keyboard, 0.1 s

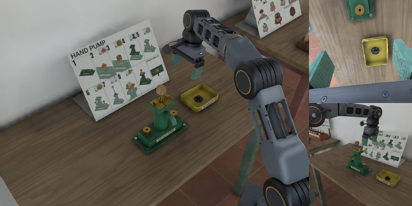R 115 738 966, -13 99 -11, -65 0 76, 94. Camera 1009, 0 69 73, 100 0 0

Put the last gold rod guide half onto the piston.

> r1
